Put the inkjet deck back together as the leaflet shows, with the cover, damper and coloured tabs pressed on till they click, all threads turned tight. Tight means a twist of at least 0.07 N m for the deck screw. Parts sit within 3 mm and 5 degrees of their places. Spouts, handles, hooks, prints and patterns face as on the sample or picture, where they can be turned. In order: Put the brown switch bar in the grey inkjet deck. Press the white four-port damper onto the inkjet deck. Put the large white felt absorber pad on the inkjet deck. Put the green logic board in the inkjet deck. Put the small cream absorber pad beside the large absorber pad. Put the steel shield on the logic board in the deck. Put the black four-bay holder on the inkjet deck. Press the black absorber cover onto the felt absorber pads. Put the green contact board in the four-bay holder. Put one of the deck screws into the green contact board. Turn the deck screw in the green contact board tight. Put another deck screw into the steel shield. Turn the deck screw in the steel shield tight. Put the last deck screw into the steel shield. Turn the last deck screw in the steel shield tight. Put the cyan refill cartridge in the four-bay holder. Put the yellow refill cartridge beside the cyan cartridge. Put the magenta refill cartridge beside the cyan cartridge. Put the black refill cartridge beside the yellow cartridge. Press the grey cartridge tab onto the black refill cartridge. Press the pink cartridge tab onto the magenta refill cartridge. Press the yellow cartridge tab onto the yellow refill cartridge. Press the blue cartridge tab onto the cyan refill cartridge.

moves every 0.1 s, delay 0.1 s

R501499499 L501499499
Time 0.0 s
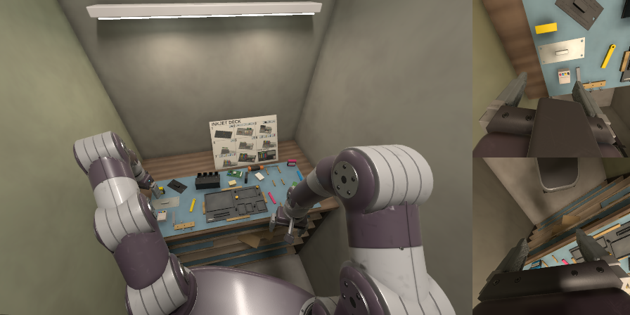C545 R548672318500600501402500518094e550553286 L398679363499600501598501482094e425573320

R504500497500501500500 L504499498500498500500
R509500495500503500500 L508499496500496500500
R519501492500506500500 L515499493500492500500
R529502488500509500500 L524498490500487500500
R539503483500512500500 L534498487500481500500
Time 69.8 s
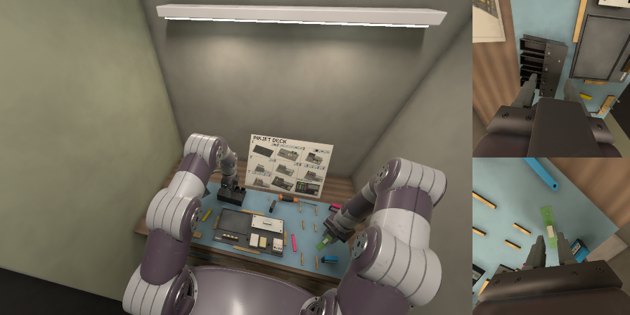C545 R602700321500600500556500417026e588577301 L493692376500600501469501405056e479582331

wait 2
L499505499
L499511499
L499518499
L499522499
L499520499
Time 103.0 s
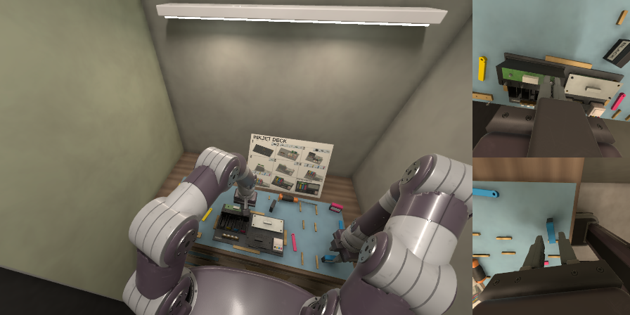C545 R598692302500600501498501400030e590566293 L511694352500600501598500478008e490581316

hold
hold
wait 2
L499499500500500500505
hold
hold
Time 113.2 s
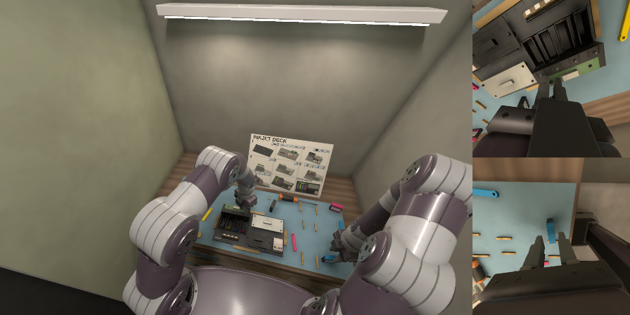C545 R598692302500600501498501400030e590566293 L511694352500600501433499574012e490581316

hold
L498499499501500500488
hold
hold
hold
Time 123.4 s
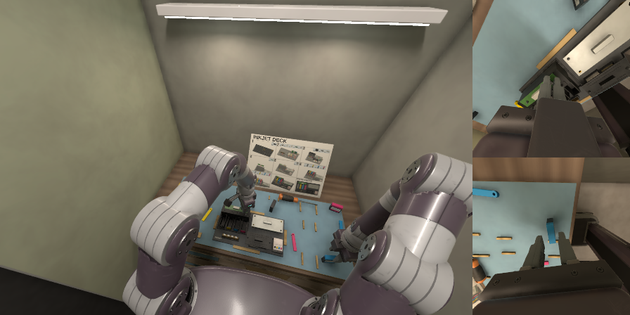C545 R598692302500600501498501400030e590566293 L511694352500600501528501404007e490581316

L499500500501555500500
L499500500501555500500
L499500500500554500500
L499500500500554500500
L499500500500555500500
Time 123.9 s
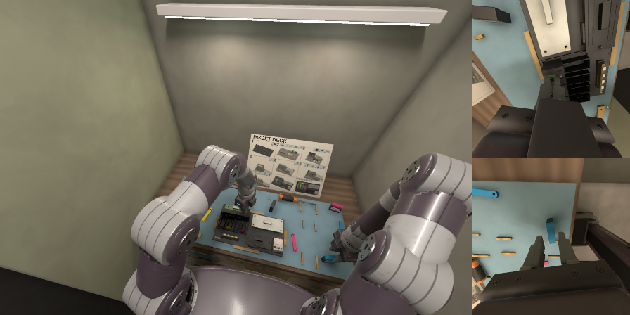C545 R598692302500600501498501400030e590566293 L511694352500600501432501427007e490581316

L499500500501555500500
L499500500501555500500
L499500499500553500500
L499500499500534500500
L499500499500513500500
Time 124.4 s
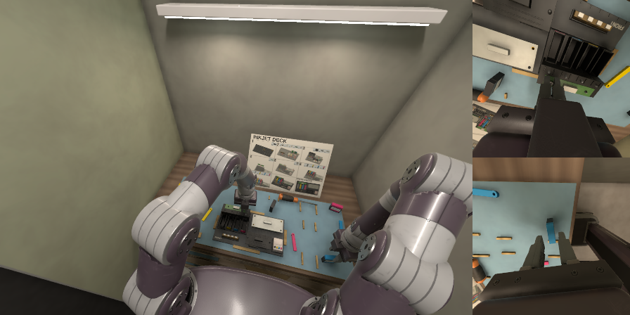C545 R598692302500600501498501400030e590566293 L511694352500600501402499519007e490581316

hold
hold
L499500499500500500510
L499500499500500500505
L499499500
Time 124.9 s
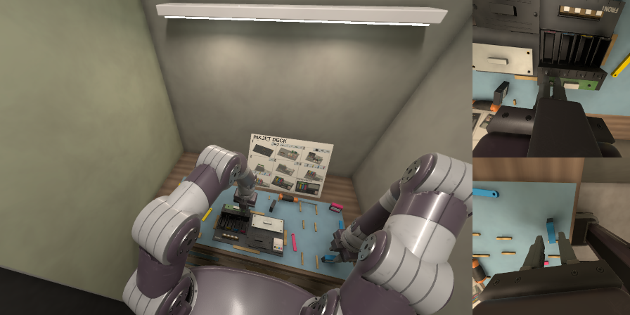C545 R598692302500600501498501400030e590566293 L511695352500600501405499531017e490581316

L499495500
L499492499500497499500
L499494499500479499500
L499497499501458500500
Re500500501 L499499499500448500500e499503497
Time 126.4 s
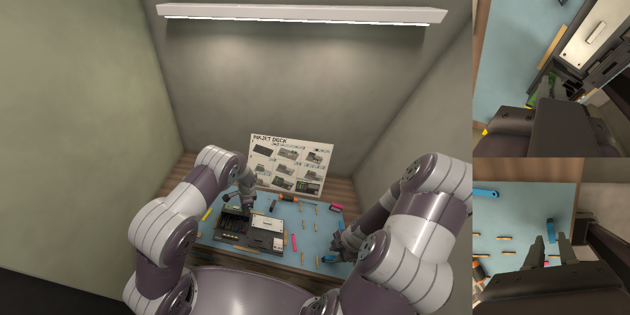C545 R598692302500600501498501400030e590566293 L511693352500600501527501404012e489580315

L499499499501446500500
L499499499500445500500
L499499499500445500500
L499499500500445500500
L499499500500445499500
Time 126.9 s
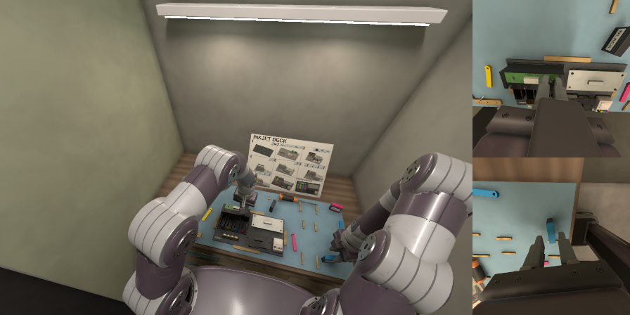C545 R598692302500600501498501400030e590566293 L511692352500600501596501473012e490580315

L499499499501445499500
L499500499501445500500
L499500499500445500500
L499499499500445499500
L499499499501445499500
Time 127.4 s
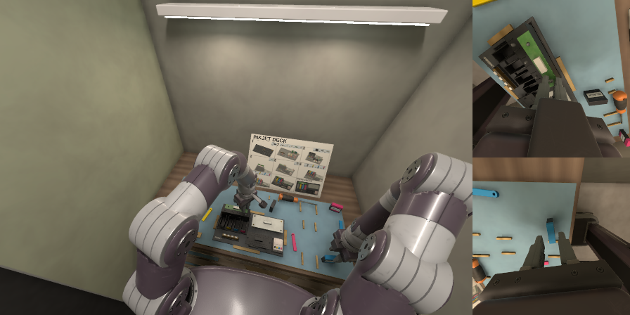C545 R598692302500600501498501400030e590566293 L511693352500600501572500569012e490580315

L499499499501445500500
L499499499500445500500
L499499499500445500500
L499499500500445500500
L499500500501448500500
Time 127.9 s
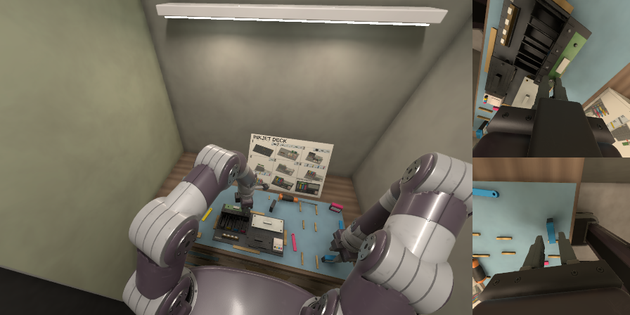C545 R598692302500600501498501400030e590566293 L511692352500600501478499598012e490579315

L498503499501466500500
L499505498500487499500
L499504499
L499501500500500500500
hold
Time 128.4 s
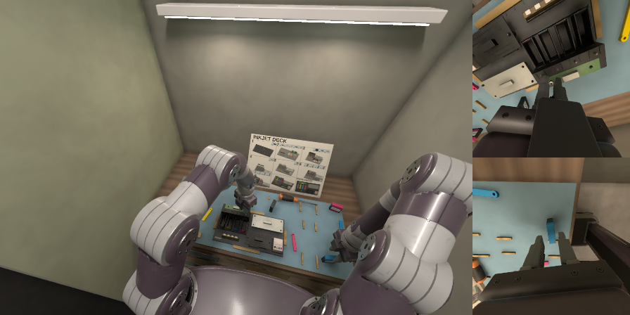C545 R598692302500600501498501400030e590566293 L511694352500600501433499574012e490581316

L499499499500500500487
hold
hold
hold
L499499499501503500500
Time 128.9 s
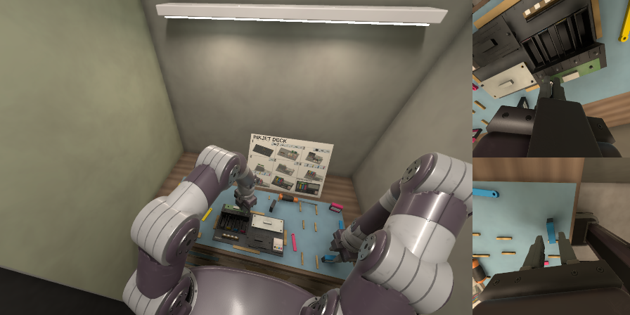C545 R597692302500600501498501400030e590566293 L511694352500600501433499574007e490581316

L499500499500521500500
L499500499500542500500
Re500500501 L499500499500552500500e499503498
L499500499500554500500
L499500499500555500500
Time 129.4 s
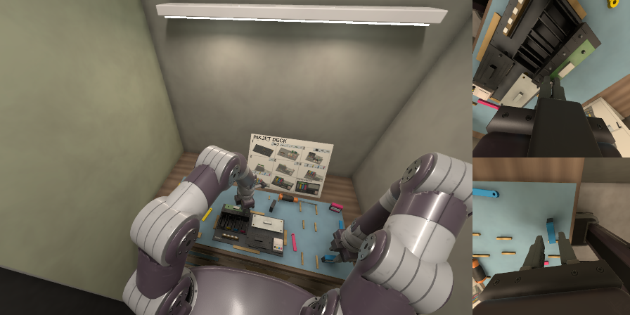C545 R598692302500600501498501400030e590566293 L511694352500600501478499598007e490581316

L499500499500554500500
L499500499499554500500
L499500499499555500500
L499500499500555500500
L499500499500555500500
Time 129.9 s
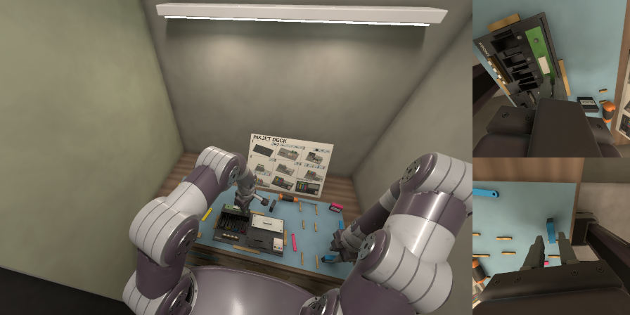C545 R598692302500600501498501400030e590566293 L511694352500600501572499569007e490581316

L499500499500555500500
L499500499500555500500
L499500499500554501500
L499500499500554501500
L499500499499555500500
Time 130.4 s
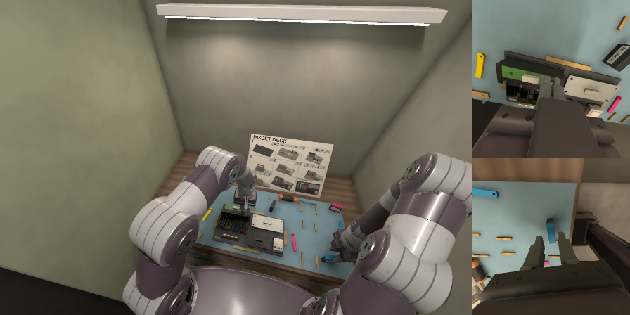C545 R598692302500600501498501400030e590566293 L511694352500600501596500474007e490581316

L499500499499555500500
L499500499500555500500
L499500500501555500500
L499500500500554500500
L499500500500555500500
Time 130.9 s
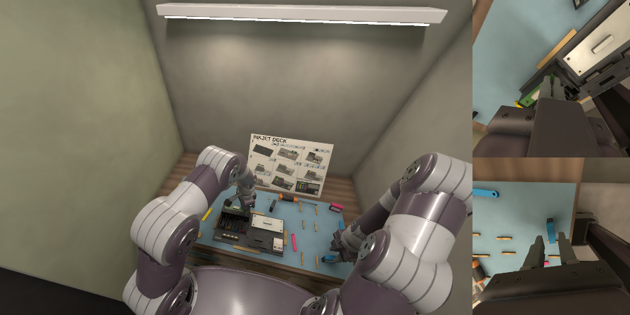C545 R598692302500600501498501400030e590566293 L511694352500600501528501404007e490581316

L499500500500555500500
L499500500501555500500
L499500500501555500500
L499500500500555500500
L499500500500554500500
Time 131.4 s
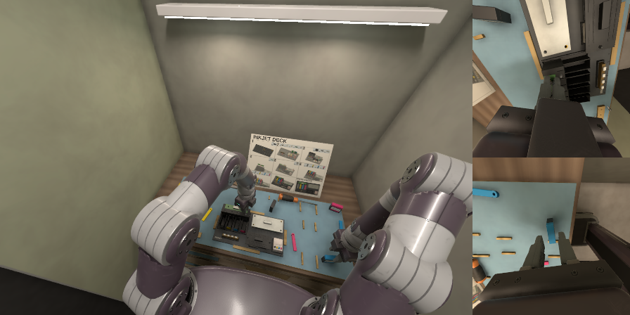C545 R598692302500600501498501400030e590566294 L511695352500600501432501427007e490581316

L499500500501553500500
L499500499500542500500
L499500499500527500500
L499500499500519500500
L499500499500518500500
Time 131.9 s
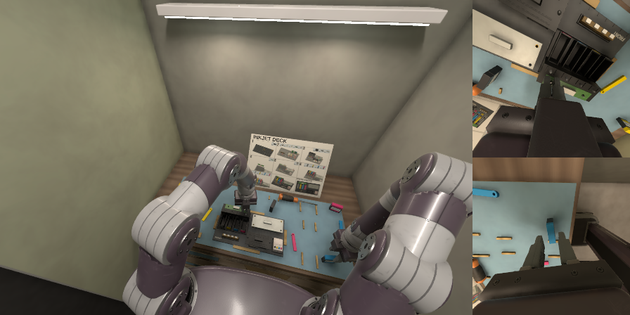C545 R598692302500600501498501400030e590566293 L511695352500600501400500500007e490581316

L499500499500518500500
L499500499500517500500
L499500499500511500500
hold
L499500499500501500500
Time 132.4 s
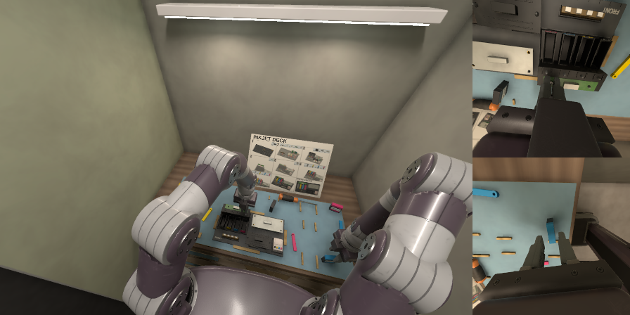C545 R598692302500600501498501400030e590566293 L511695352500600501404500530007e490581316

hold
hold
L499500499500500500510
L499500499500500500506
hold
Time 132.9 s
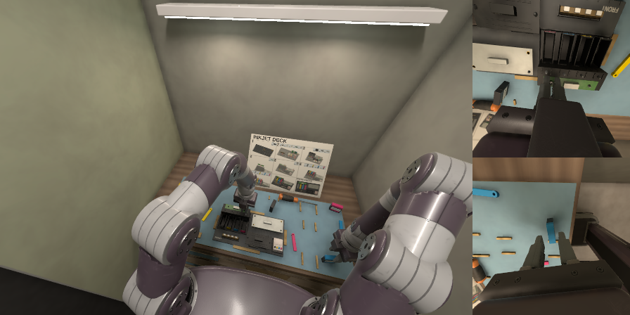C545 R598692302500600501498501400030e590566293 L511694352500600501405500531017e490581316

hold
hold
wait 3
L499499500
L499496500
L499492499500497500500
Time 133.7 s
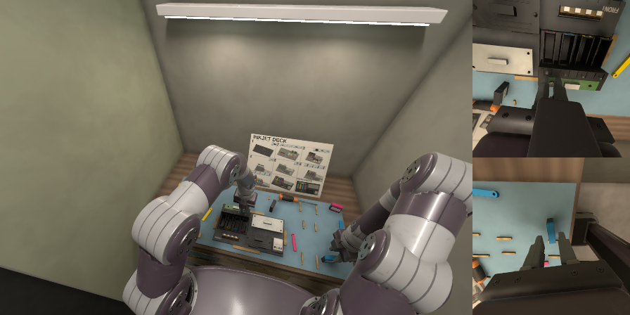C545 R598692302500600501498501400030e590566293 L511695352500600501405500531013e490581316

L499493499501479500500
L499497499501458500500
L499499499500447500500
L499500499500445500500
L499500500500445500500
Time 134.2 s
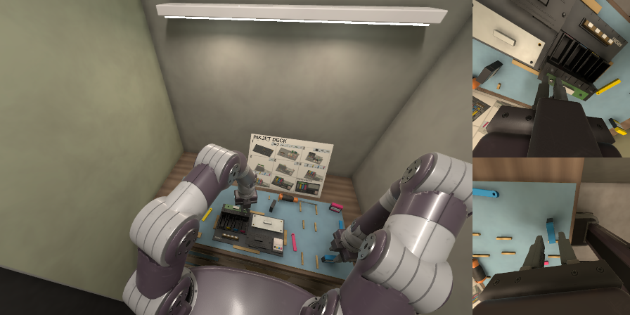C545 R598692302500600501498501400030e590566293 L511693352500600501402500479013e490579316

Re500500501 L499499500501445499500e498503498
L499499499501444499500
L498499499500447500500
L499502499500465500500
L499506499
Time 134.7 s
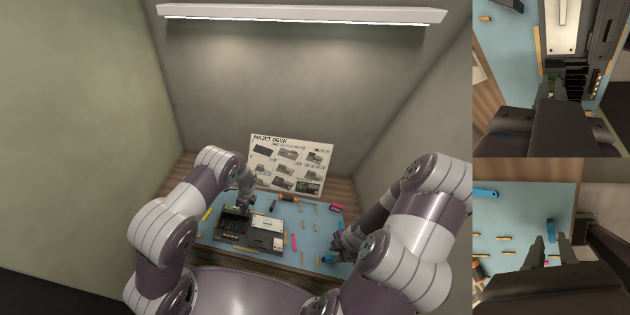C545 R598692302500600501498501400030e590566293 L511693352500600501467501406013e489580315

L499505499500498500500
hold
hold
L499500499500501500487
hold
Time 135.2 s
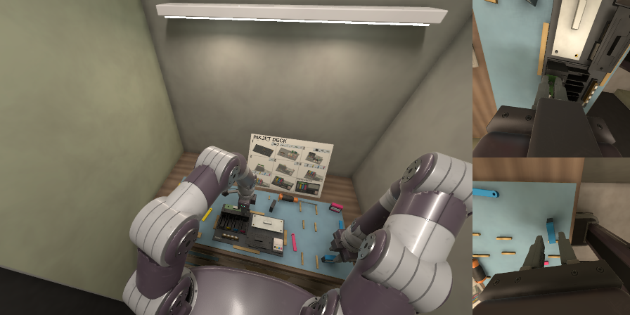C545 R598692302500600501498501400030e590566293 L511694352500600501479501402013e490581316

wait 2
L499500500500501500500
L499500500500510500500
L499500500500521500500
L499500499500527500500
L499500499500527500500
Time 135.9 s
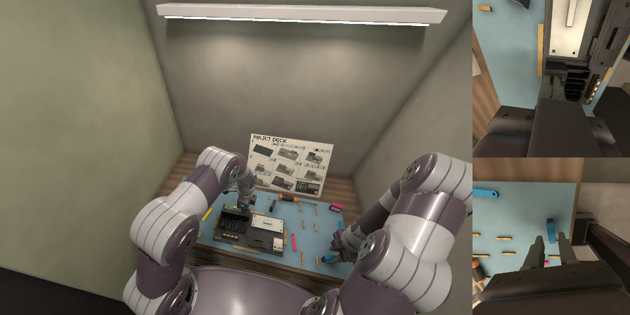C545 R598692302500600501498501400030e590566294 L511694352500600501464501407007e490581316

L499500499500521500500
L499500499500514500500
L499500499500510500500
L499500500500509500500
L499499499500500500500
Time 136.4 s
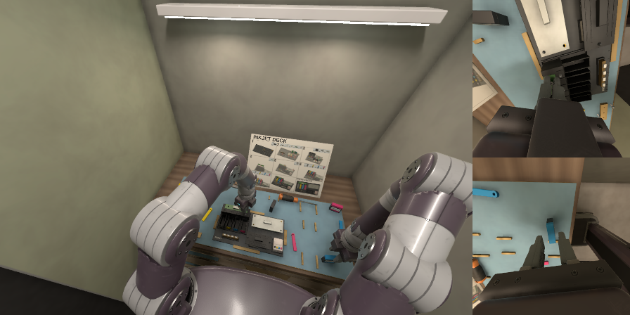C545 R598692302500600501498501400030e590566294 L511694352500600501434501425007e490581316

hold
hold
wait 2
L499499499500501500500
L499499499500505500500
L499499499500509500500
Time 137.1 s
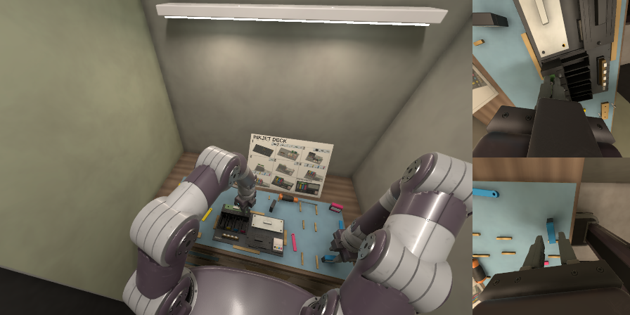C545 R597692302500600501498501400030e590566293 L511694352500600501434501425007e490581316

L499499500500507500500
hold
L499499500500501500500
hold
L499499499501501500510
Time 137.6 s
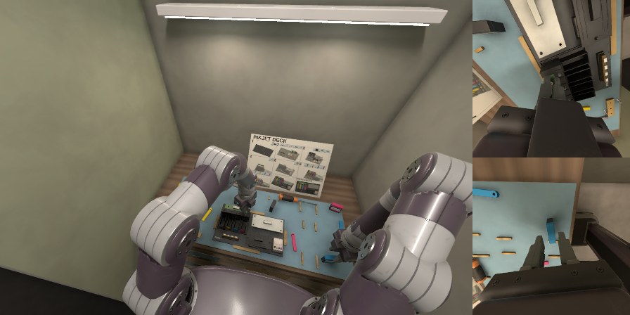C545 R598692302500600501498501400030e590566293 L511694352499600501427500431007e490581316

L499499499501500500504
L499498499500500500500
L499494499
L498488499500499500512
L494483498500496500500
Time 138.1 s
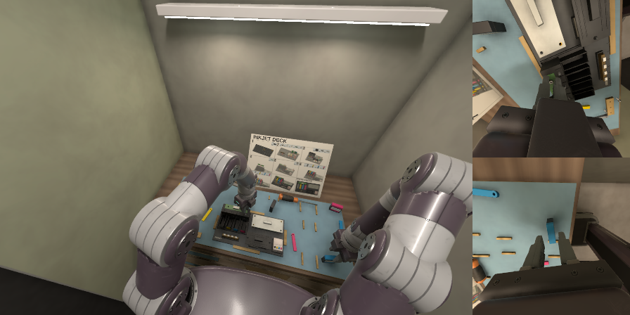C545 R597692302500600501498501400030e590566293 L511693352499600501427500432011e490580315

L490481497500492499500
L482489495500485499500
L476498494500478500500
L470502492500473500500
L467503491500470500500
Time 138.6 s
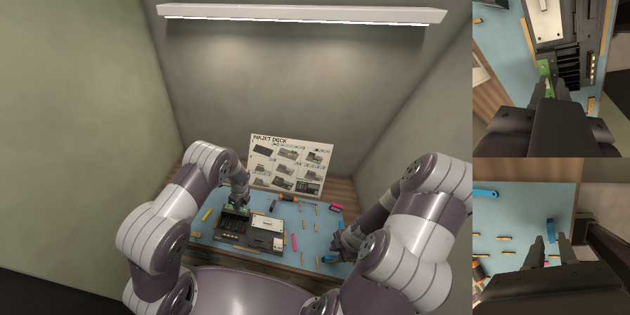C545 R598692302500600501498501400030e590566293 L503688350500600502448501415023e485574313

L465503491500469500500
L466503491500469500500
L465504490500468501500
L466504491500469501500
L466504491500469500500
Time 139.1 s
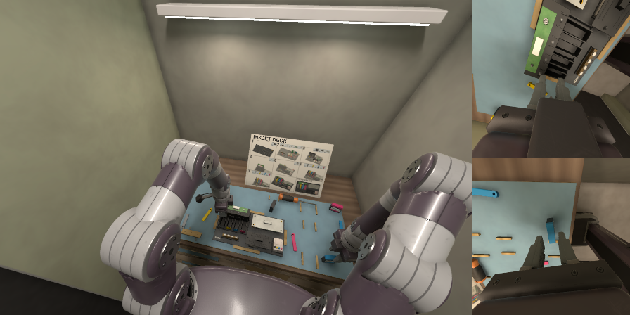C545 R598692302500600501498501400030e590566293 L484690345500600501504501400023e475572312

L466503491500469500500
L465503491500468500500
L465504491500468501500
L465504490499469501500
L467503491500470500500
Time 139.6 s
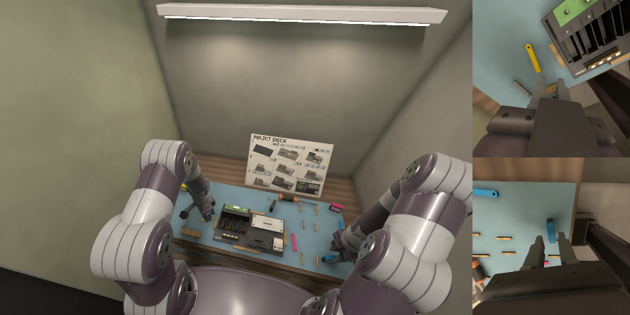C545 R598692302500600501498501400030e591566294 L466692341500600501560501420023e465571312

L466503491500469500500
L468504492500470501500
L472504493500474501500
L478504494500480501500
L485506495500487501500
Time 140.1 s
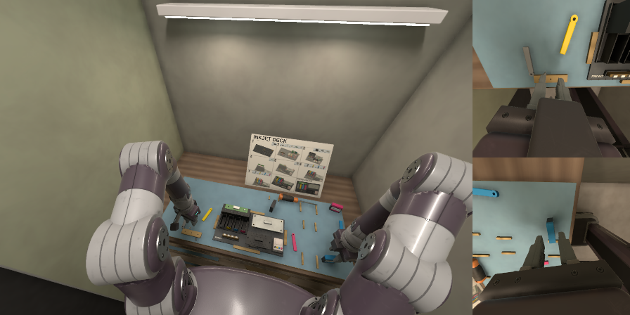C545 R598692302500600501498501400030e591566294 L450694337500600501592500461023e454572312

L491508497500493500500
L496506499500497500500
L499503499
L500501499
hold
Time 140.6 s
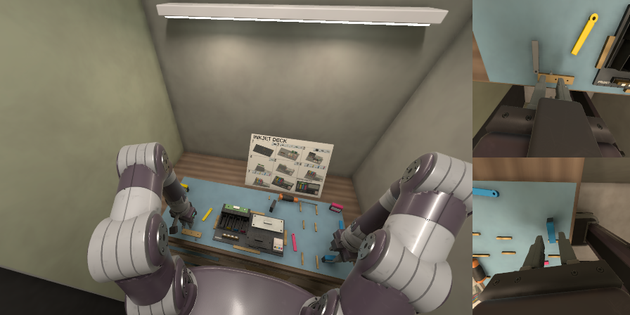C545 R598692302500600501498501400030e591566293 L446698336500600501596500471023e451574313

hold
hold
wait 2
L500504499
L500510499
L499517500
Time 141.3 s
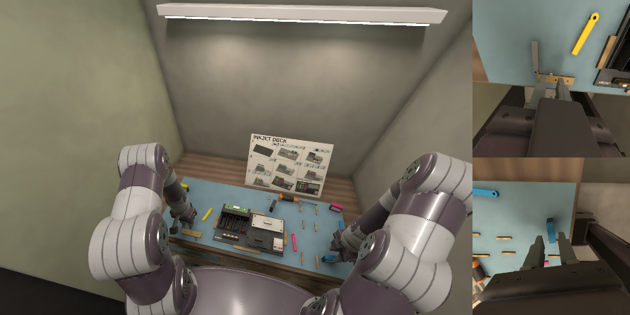C545 R598692302500600501498501400030e591566294 L446699336500600501596501471023e451575314

L499521500
L500518499
L500511499
L500505499
hold
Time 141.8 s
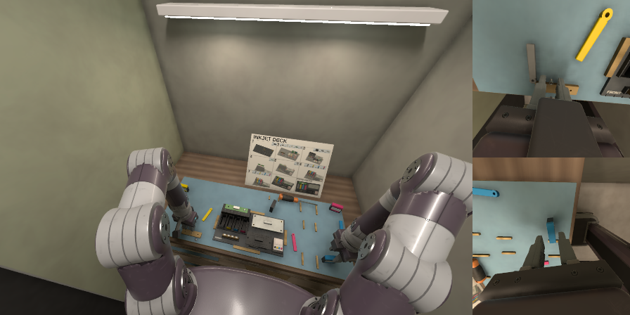C545 R598692302501600501498501400030e591566293 L446708336500600501596500471023e450583318

hold
L499499499500500500484
hold
hold
hold
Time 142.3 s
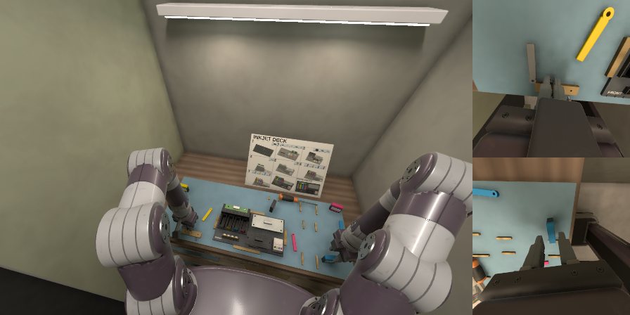C545 R598692302500600501498501400030e591566293 L446708336500600501596500471008e450583318

hold
L500500499500500500497
hold
hold
L500493499
L500485499
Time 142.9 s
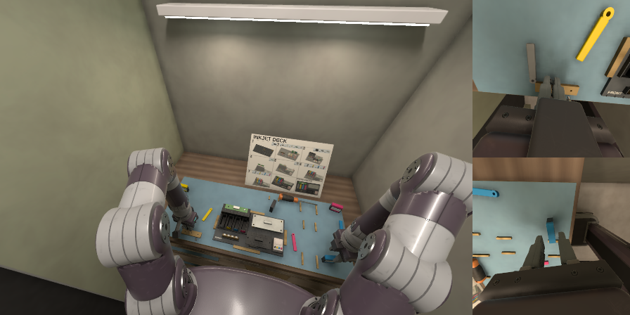C545 R598692302500600501498501400030e591566294 L446708336500600501596501471007e450583318

L500473499
L500464500
L505465500
L513473500
L527483501499499500500
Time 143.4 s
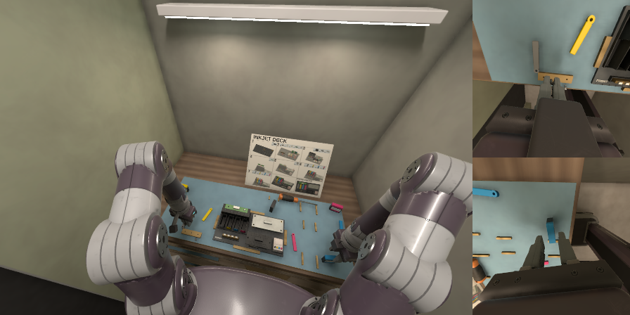C545 R598692302500600501498501400030e591566294 L447694336500600501596501471007e452572311

L540493501
Re501500500 L549499501500499500500e530501497
L554500501500498499500
L556499500500498499500
L557500500
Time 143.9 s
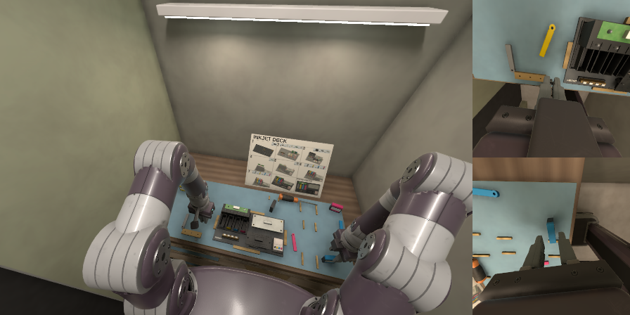C545 R598692302500600501498501400030e591566294 L469690337499600501596501473007e466569308

L557500501500499499500
L556500502500498498500
L556500501500498498500
L556499501
L553499501500499499500
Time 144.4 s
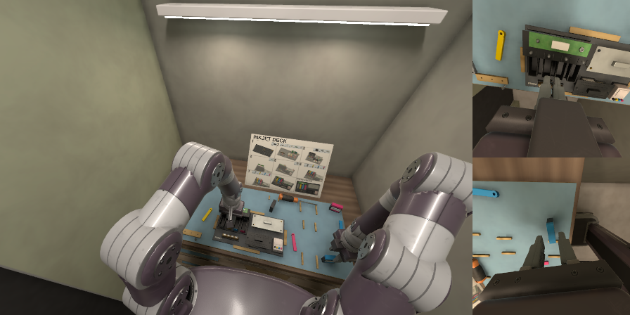C545 R598692302500600501498501400030e590566294 L499690338499600501597501476007e483572308

L548502501500498499500
L534510500
L519517500
L509519500
L502516500
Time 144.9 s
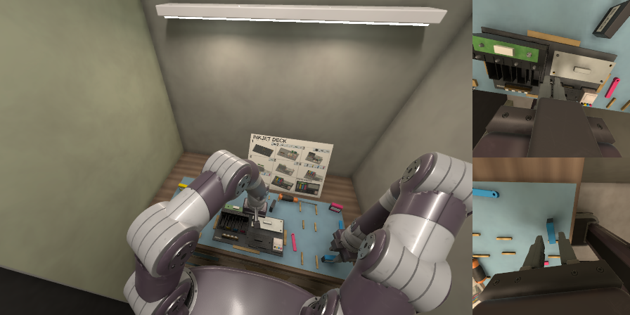C545 R597692302500600501498501400030e590566294 L520694339499600500597501478007e496579309

L499510499
hold
L499501499
L499500499
hold
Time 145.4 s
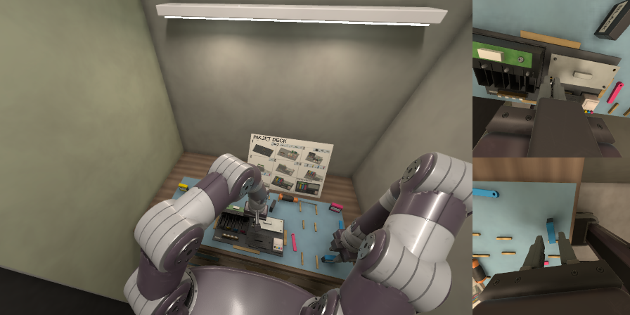C545 R597692302500600501498501400030e590566294 L521699339500600500597500478007e498582310

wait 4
L499500499
L499502499
L499503499
L499504499
L499504499
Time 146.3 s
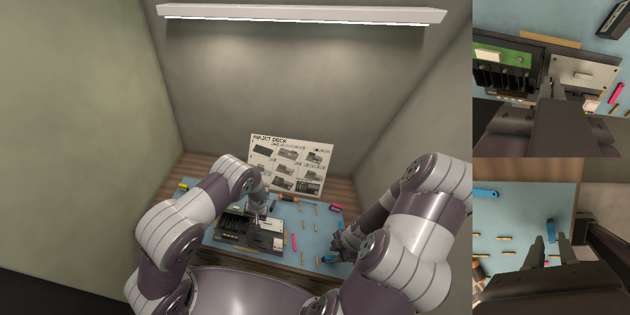C545 R597692302500600501498501400030e590566294 L521700339500600500597500478007e498583310

L499504499
L499504499
L499504499
L499504499
L499503500
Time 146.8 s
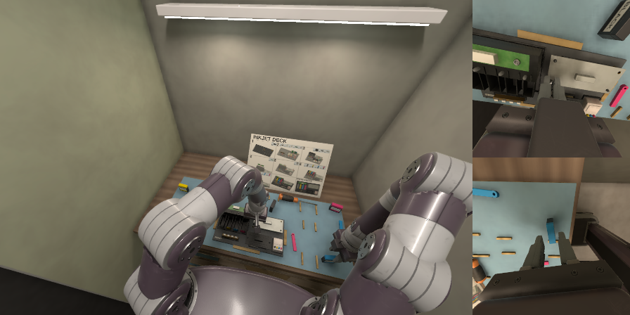C545 R597692302500600501498501400030e590566294 L521703338500600500597500478007e499585311

L499502500
L499499499
hold
hold
hold
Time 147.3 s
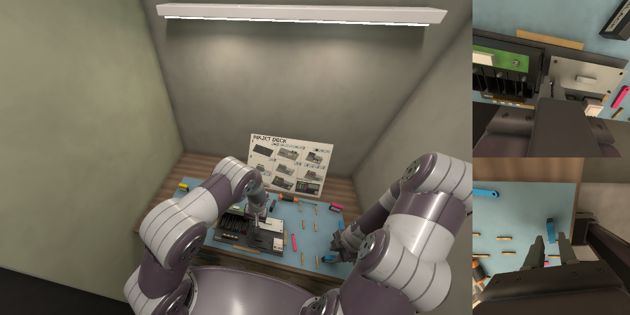C545 R597692302500600501498501400030e590566294 L521703338500600500597500478007e499586311

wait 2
L499499500
hold
L499499500500506499500
L499499500500525499500
L499500500500542500500
L499500500500549500500
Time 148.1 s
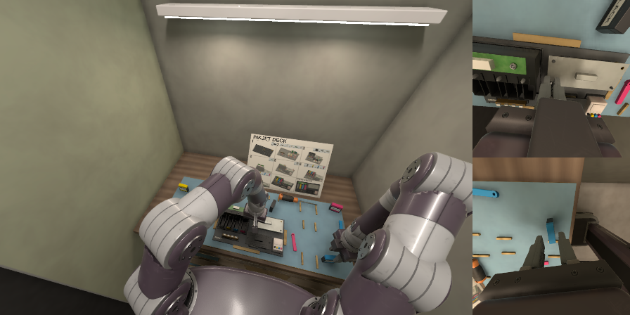C545 R597692302500600501498501400030e590566294 L521703338500600500593500463007e499586312

L499500500500550500500
L499500500500550499500
L499500500500551499500
L499500500500550500500
L499500500500550500500
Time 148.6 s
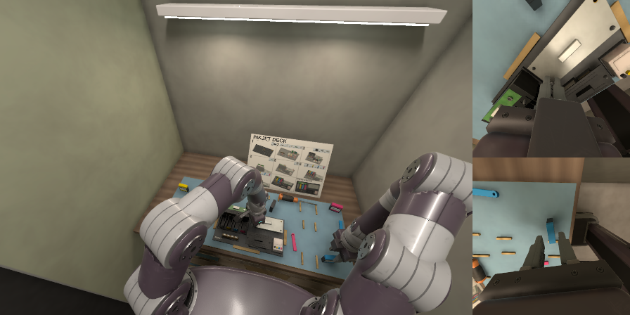C545 R597692302500600501498501400030e590566294 L521703339501600500525500403007e499586312

L499500500500550500500
L499500500500551499500
L499500499500550499500
L499500500500550500500
L499500500501551500500
